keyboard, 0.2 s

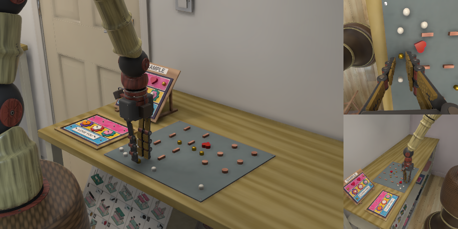R -115 682 1326, 0 100 0, 70 0 72, 24. Base. Camera 716, -1 39 92, 100 3 0

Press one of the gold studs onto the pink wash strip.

> f9 w1
